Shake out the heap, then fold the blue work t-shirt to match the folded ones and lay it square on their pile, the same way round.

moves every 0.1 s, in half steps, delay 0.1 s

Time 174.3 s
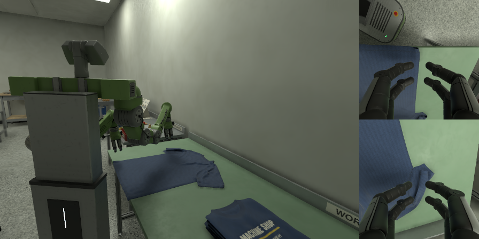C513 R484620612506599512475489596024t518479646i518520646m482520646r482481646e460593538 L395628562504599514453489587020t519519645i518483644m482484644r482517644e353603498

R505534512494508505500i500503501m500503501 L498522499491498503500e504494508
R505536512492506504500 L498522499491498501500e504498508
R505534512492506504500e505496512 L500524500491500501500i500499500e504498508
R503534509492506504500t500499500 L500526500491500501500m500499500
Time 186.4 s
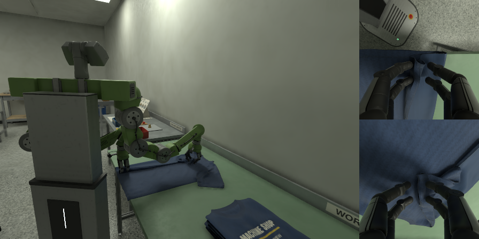C513 R530643562489596525409480537037t519473647i518526646m482526647r482474646e478607502 L416645524497598517452483586037t518527646i518474646m482474646r482526646e350607486

R504496495t500501500i500501500m500500499 L501498492t500499500
R504496495i500499500m500498500 L501498492m500501500r500499500
R504496495 L502498492r500499500
R502496494 L502498492
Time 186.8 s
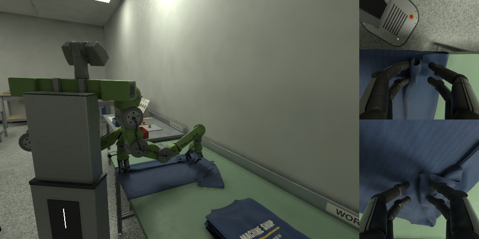C513 R531643561489596525409480537036t519474647i518526646m482526646r482473646e479607502 L417644523497598517452483586036t518526646i518474647m482474647r482527647e350607486

R504496495 L502498492
L500498494
hold
hold
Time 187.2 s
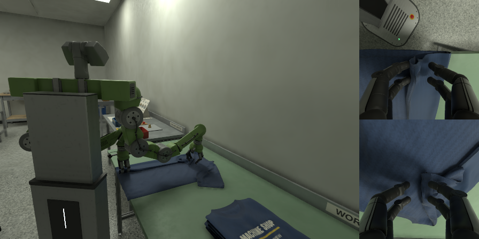C513 R532643561489596525409480537036t519474647i518526646m482526647r482473646e479606502 L417644522497598517452483586036t518526646i518474647m482474646r482526647e350607486

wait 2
R497470495497510497500 L500472494504500495500
R497442491495520494500 L504446489505500491500
R495434488496526492500 L502444488506502489500
R493440487497528495500 L501456490503502490500
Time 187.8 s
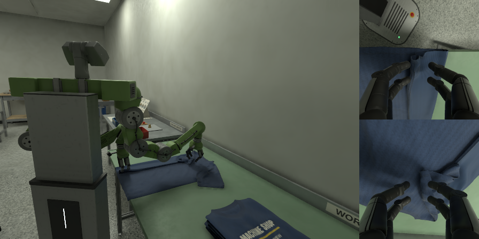C513 R532635559494597524413483546036t519474647i518526646m482526647r482473646e478604502 L418637521502598520451484586036t518526646i518474647m482474646r482526647e349605485

R492446485497530495500 L502462492502500492500
R491450482497530495500 L503468497500500494500
R485456481497530495500 L501472496499500496500
R482458478499530496500 L499476497501500496500
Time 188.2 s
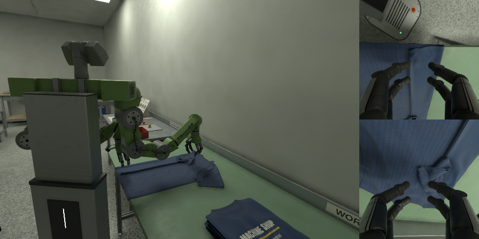C513 R531624556504597523425488565036t519474647i518526646m482526647r482473646e474601501 L419629520507598521451485586036t518526646i518474647m482474646r482526647e349602485

R479462474499530496500 L499478497501502496500
R476466471497530495500 L499482496500502494500
R474474471497532497500 L499488497500500494500
R476480471499530497500 L498494499499500496500
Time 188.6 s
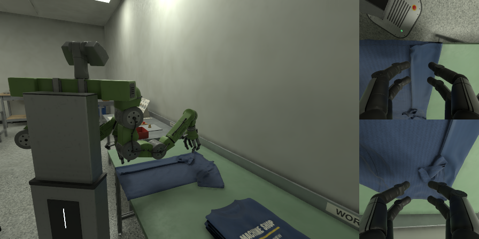C513 R527616551513597520441491580036t519474647i518526646m482526647r482473646e468599497 L419625519511597521451487586036t518526646i518474647m482474646r482526647e348601485

R483488482499518497500 L500496500
L501498498
hold
hold
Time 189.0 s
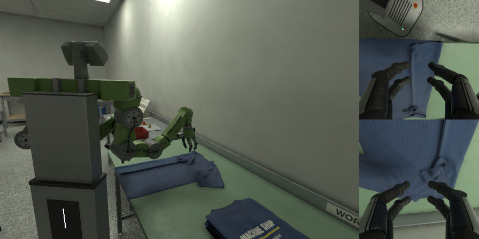C513 R524614548516597518451492587036t519474647i518526646m482526647r482473646e466598496 L420624519512597521451488586036t518526646i518474647m482474646r482526647e348601485

R499498497
B495496500
B485490500
B474482500
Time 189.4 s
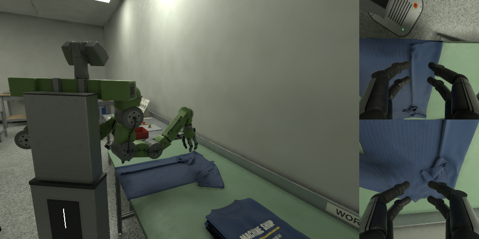C513 R524614547516597518451493587036t519474647i518526646m482526647r482473646e467598493 L420625519512597520451488586036t518526646i518474647m482474646r482526647e350601482

B465475500
B457470500
B451467500
B449465500
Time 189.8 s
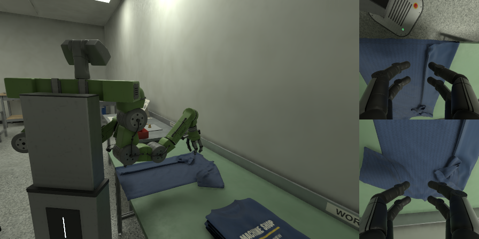C513 R535614529516597518451492587036t519474647i518526646m482526647r482473646e478598474 L430624501512597521451488586036t518526646i518474647m482474646r482526647e360601464

B448463500
B450465500
B453468500
B459472500
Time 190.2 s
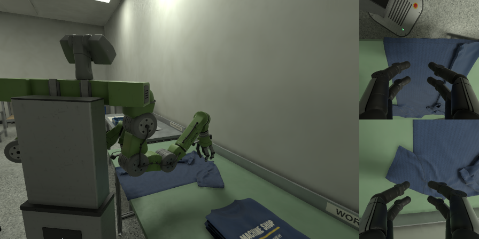C513 R548615505516597518451492587036t519474647i518526646m482526647r482473646e491598451 L444624477512597521451488586036t518526646i518474647m482474646r482526647e374601441

B467477500
B477484500
B487491500
hold
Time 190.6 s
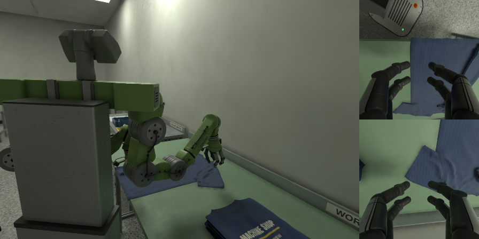C513 R556614491516597519451492586036t519474647i518526646m482526647r482473646e498598440 L452624463512597521451487586036t518526646i518474647m482474646r482526647e380602429

hold
hold
hold
hold
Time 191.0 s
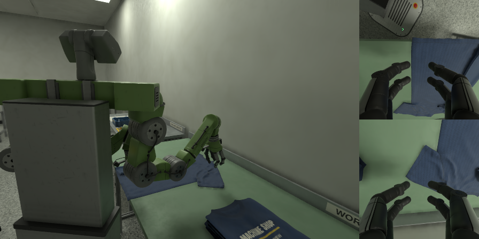C513 R556614492516597518450493587036t519474647i518526646m482526647r482473646e498598440 L451625464512597520451488586036t518526646i518474647m482474646r482526647e380601429

hold
hold
hold
hold
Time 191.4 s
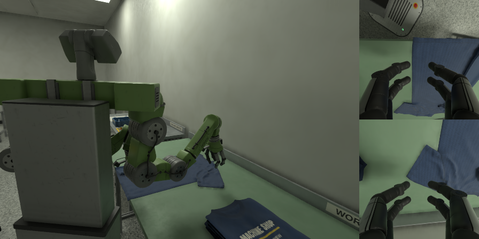C513 R556615491516597518451492587036t519474647i518526646m482526647r482473646e498598440 L452624463512597521451488586036t518526646i518474647m482474646r482526647e380601429

R501514498497512503500t500502500i500499500m500498500r500501500 L496508499495500503500t500499500i500503500m500502500r500498500
R508530496495524509500t500506498i500493498m500493498r500507498 L495514494492500504500t500493498i500511497m500510497r500490497
R509536497494528511500t500501500i500498500m500499500r500502500e509504505 L495518494492500506500t500498500i500504499m500503499r500496499
R509536497495528509500e507502504 L495520494490500505500i500498501m500499501r500501501
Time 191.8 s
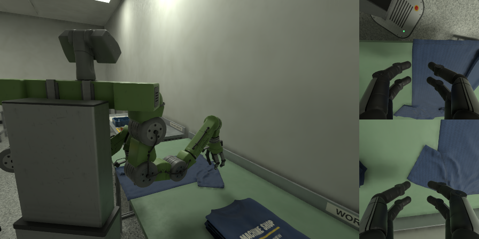C513 R557619491514598514461493592029t519478646i518523646m482522646r482477646e499598441 L451627463510598517451490587026t518522645i518480645m482479645r482521645e381601429

R506536495495526509500i500502501e507502504 L495522496490500505500i500495501
R505536497495526509500e507502504 L495524496490500505500r500503501
R505536497493528508500e509500505 L495524496490500505500t500501500
R503536497495528509500e507500504 L495524496490500505500e503504503
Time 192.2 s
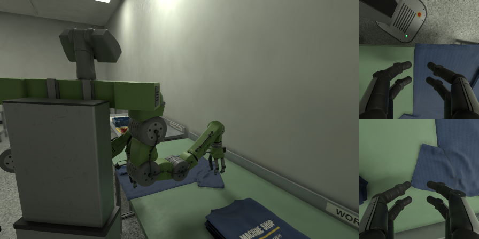C513 R559627491509599507481495598032t519476647i518524646m482524646r482476646e501599442 L451632462506599509451495587032t518524646i518476646m482476647r482524647e382601430

R503536497495528509500e511502506 L497526497490500505500
R505536497495526509500e513502506 L497528497492500506500
R503538497496524507500e511504506 L496528499492500504500
R501536498496518505500e507510504 L498528499493500502500e501504503
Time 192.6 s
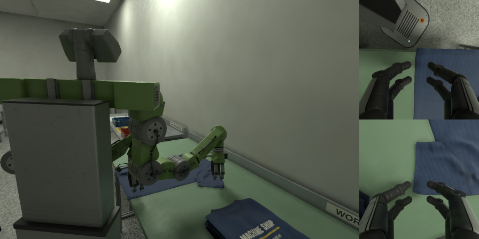C513 R560636490502600501502499600032t519476647i518524646m482524646r482476646e503599443 L450638462501600502452499587033t518525646i518476646m482476647r482524647e383603431

R499536497499510504500e502516501 L497530497e498502499
R501534498500504500500 L497532497499500502500e493504496
R499538497 L497534497
R498534499 L499530497
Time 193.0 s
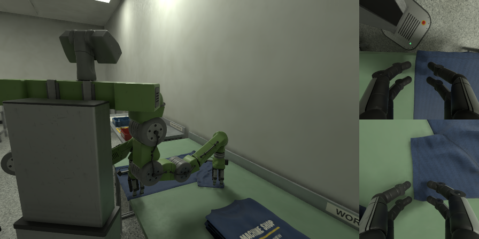C513 R561644490500600500509500600032t519476647i518524646m482524646r482476646e503603443 L450645461500600500452500587033t518525646i518476646m482476647r482524647e382604431

R499520497 L498518499
L498506499
hold
hold
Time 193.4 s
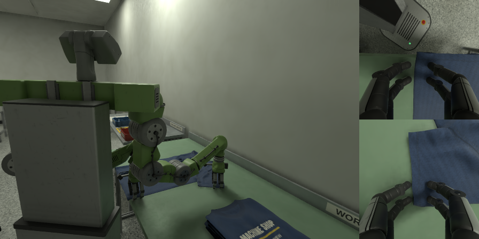C513 R561648490500600500509500600032t519476647i518524646m482524646r482476646e502605443 L450648461500600500452500587033t518524646i518476646m482476647r482524646e382606431

Lt500500501
Rt500501500 Lt500501501m500501500
R498500499t500505500i500496500m500496500r500504500 L496502499t500496500i500504500m500505499r500496500
R499500504 L495502503t500495500m500505500
R498500506t500505500i500496500m500496500r500504500 L494502505t500495500i500504500m500505500r500496500
R499500504t500505500i500496500m500496500r500504500 L495502503t500495500i500504500m500504500r500496500
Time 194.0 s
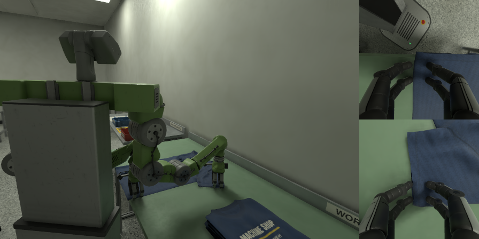C513 R561648491500600500509500600023t519481647i518520646m482520646r482479646e503605444 L449648462500600500452500587024t518520646i518479646m482481647r482520646e382606431

R499500504t500505500i500496501m500496501r500504501 L495502503t500495500i500504500m500505500r500496500
R499500504t500505500m500496501r500504501 L494502505t500495500i500504500m500505500
R499500504t500505500i500496500m500496500r500505500 L494502505t500496500i500504500m500505500r500496500
R498500506t500505500i500495500m500495500r500506499 L495502503t500496500i500504500m500505500r500497501
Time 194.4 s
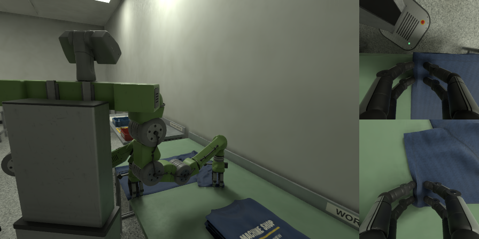C513 R561648492500600500509500600012t519487647i518516646m482516647r482484647e503605444 L449648463500600500452500587014t518514646i518484646m482486647r482515646e382606431

R498500506t500505500i500495500m500495500r500506499 L495502503t500496500i500504500m500505500r500497501
R498500506t500505500i500496500m500495500r500505500 L494502505t500496501i500504501m500505500r500497501
R499500504t500505500i500496500m500495500r500505500 L492502504t500496500i500504500m500505500r500496500
R499500504t500505500i500496500m500495500r500505500 L493502502t500496500i500505500m500505500r500496500
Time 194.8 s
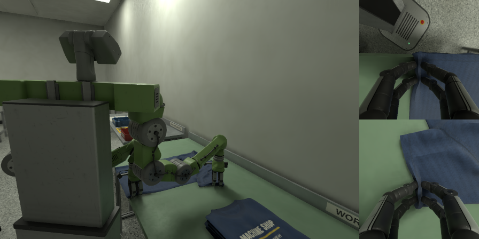C513 R561648493500600500509500600002t519493647i518511646m482510646r482490647e504605445 L448648465500600500452500587004t518508647i518488647m482492647r482511646e382606431

R499500504t500506499i500496500m500495500r500506499 L495502503t500495500i500506500m500506500r500496500
Rt500507499i500495500m500495500r500507499 Lm500506499r500495500
Rt500502499i500499500m500494500 Lt500494500i500507499m500507499r500494500
Rm500493499r500503498 Lt500498499i500503498m500503498r500493499
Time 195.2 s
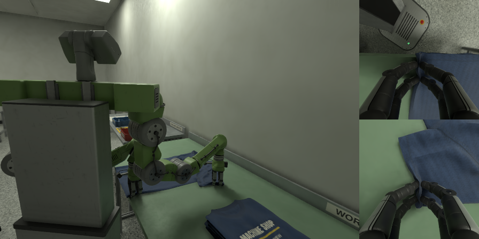C513 R561648494501600500509500600001t519494648i518511648m482508648r482490649e504604446 L448648465500600500452500587001t518506648i518489648m482493649r482510648e382605431

Rt500513494i500484493m500485493r500517492 Lt500490495i500515493m500515493r500487494
Rt500526485i500467480m500467478r500535478 Lt500476486i500534480m500534479r500468480
Rt500536475i500453464m500455462r500548462 Lt500466477i500548464m500548462r500455465
Rt500537472i500451460m500453459r500549458 Lt500463473i500551458m500550456r500452459
Ri500451461r500549459 Lm500550457r500452460
Li500551459
hold
R496490499500498500500 L496500499
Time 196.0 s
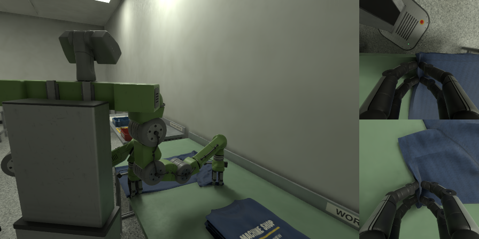C513 R561648494501600500509500600000t519495647i518511647m482507647r482491647e504604446 L448648465500600500452500587000t518505647i518489648m482493648r482508647e382605431

R496468501503492499500 L496490499501500498500
R495448503504486495500 L496480499503498497500
R492440506504486495500 L494474500
R491440510506486495500 L494474500503500499500
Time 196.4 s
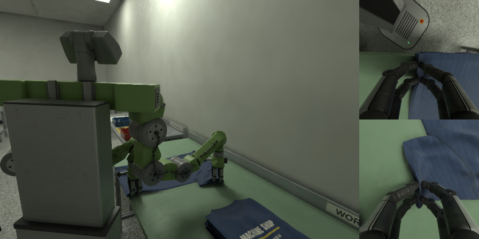C513 R560639495503600502500498600000t519495647i518511647m482507647r482491647e503601446 L448644465502600501451500587000t518505647i518489648m482493648r482508647e381604431

R489444513505484497500 L495478503501500496500
R488446517504484495500e496460505 L494478505501500496500e498500499
R487446521504484495500e495474503 L494480506e496492499
R484450524504484495500e500494506 L494482506503500497500e496486499
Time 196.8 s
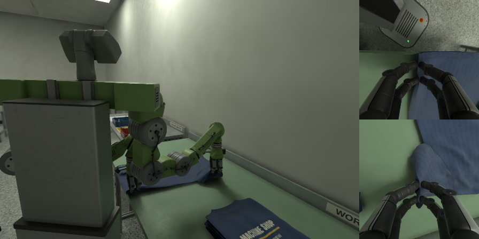C513 R558627499506600506488494599000t519496647i518511647m482507647r482491647e502594447 L447640467504600502451500587000t518505647i518489648m482493648r482508647e380603431

R481454527504486495500 L491484508
R480454531504486495500 L491484510501500496500
R479458533504486495500 L491484510501500496500
R476464536504486495500 L490486512
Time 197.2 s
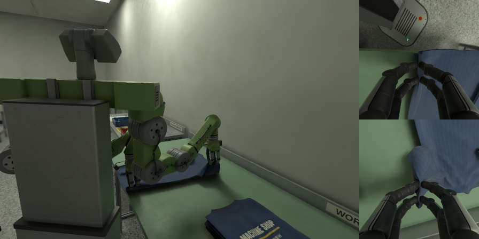C513 R554618506509599510477492597000t519496647i518511647m482507647r482491647e502591450 L445636469506600504451500587000t518505647i518489648m482493648r482508647e379601430

R475466538504486495500 L491486514501500496500
R474470542504484495500 L489488513501500496500
R473474544503484497500 L490490512501500496500
R472474543503486497500 L489492513501500496500
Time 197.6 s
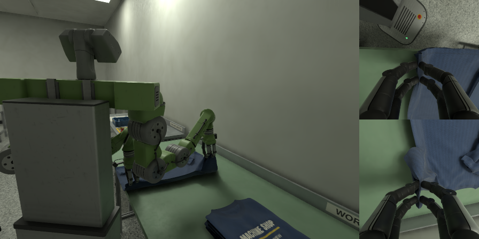C513 R549612516511599513466491594000t519496647i518511647m482507647r482491647e501588455 L444634472509600504451501587000t518505647i518489648m482493648r482508647e378600430

R472476543501486496500 L489492513501500496500
R472480543501486496500 L488492513
R471482545501486496500 L487494515501500496500e501510503
R471486545501486498500e496494518 L489496515499500496500e503514505
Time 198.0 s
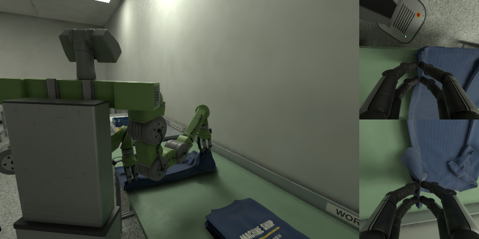C513 R543608526512598515457492590000t519496647i518511647m482507647r482491647e500585461 L442633475511599505451501587000t518505647i518489648m482493648r482508647e378601430

R470490547501486498500 L489496515
R472494550501486496500 L489498515501500498500
R470500547501486496500 L489502513499500497500
R471502545501486498500 L489502515
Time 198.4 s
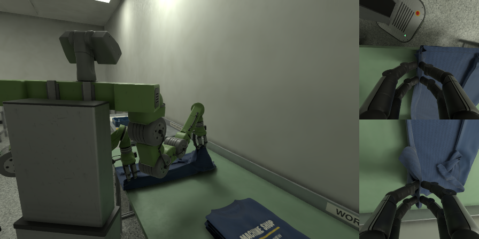C513 R537607537512598516447493585000t519496647i518511647m482507647r482491647e498583467 L440632479513599504451503587000t518505647i518489648m482493648r482508647e378602431

R470506547501486498500 L489502515
R470510547501486498500 L489502515
R471510545501486498500 L489502513498500499500
R471512545501486498500 L489504513
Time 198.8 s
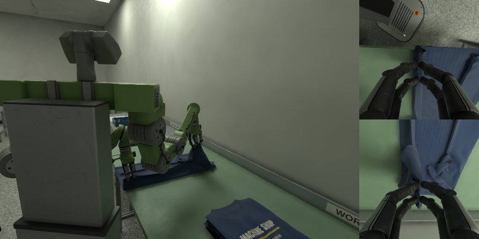C513 R531609547512598516439494579000t519496647i518511647m482507647r482491647e497583474 L438633483514599503451504587000t518505647i518489648m482493648r482508647e379602432

R472514543501484498500 L489506513498500499500
R472520542499484497500 L489508513
R475524540499484497500 L489510513498500499500
R475530538501484498500 L489512513
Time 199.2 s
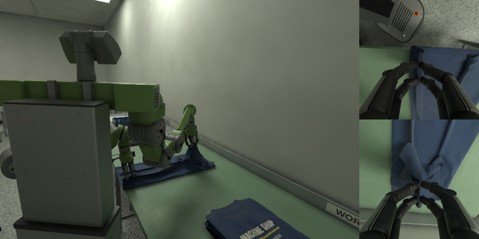C513 R526614557511598516430496571000t519496647i518511647m482507647r482491647e495583480 L436635486514599501451506587000t518505647i518489648m482493648r482508647e379603433

R476534536501484498500 L492512512
R479536533501484498500 L493514508498500499500e501498503
R480538531501484496500 L491516508
R482532524501488498500 L494512506
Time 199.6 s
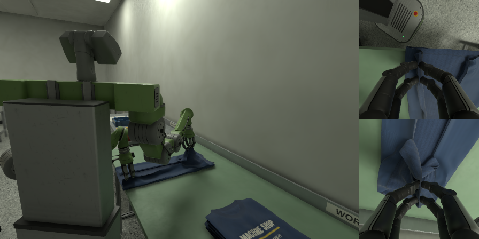C513 R521622565511598517422498562000t519496647i518511647m482507647r482491647e493584484 L434638489514599500451507587000t518505647i518489648m482493648r482508647e379603433

R491516510 L495506503500500500500
hold
L499498497
hold
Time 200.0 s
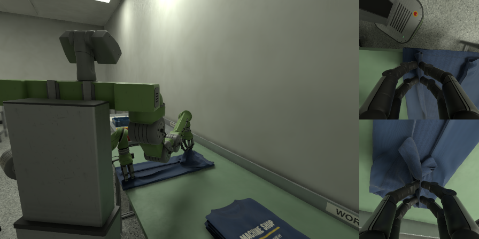C513 R520625567510598517420498560000t519496647i518511647m482507647r482491647e492584485 L434639489514599500451507587000t518505647i518489648m482493648r482508647e379603433

hold
hold
hold
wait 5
R497512503499496497500 L497504501497500501500
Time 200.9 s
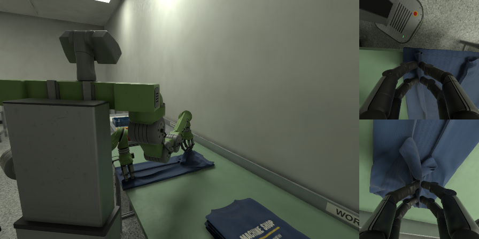C513 R520625567510598517420498561000t519496647i518511647m482507647r482491647e492584485 L434639489514599500451507587000t518505647i518489648m482493648r482508647e379603433

R494524506499492497500 L494508505495502503500
R493530508498490499500 L494510506495502503500
R493528510498490499500 L496510507495500503500
R493528510499490497500 L496510505495500503500
